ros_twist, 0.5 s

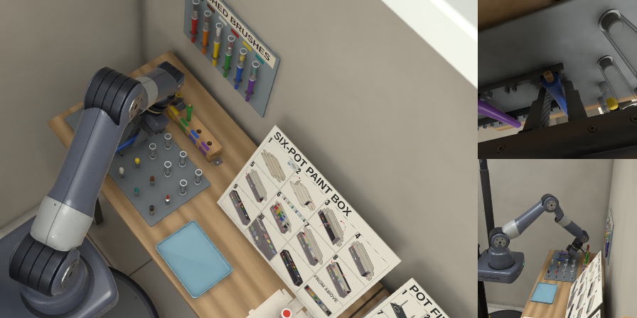R 443 225 25, -50 2 -87, -3 -100 0, 22. Base. Camera 8 -443 1509, 37 27 -89, 74 -66 11

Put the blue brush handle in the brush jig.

twist: {linear: {x: 0.001, y: 0.000, z: 0.008}, angular: {x: 0.00, y: 0.00, z: 0.00}}
gripper: {position: 0.000}
cmd_vel: {linear: {x: 0.000, y: 0.000}, angular: {z: 0.000}}
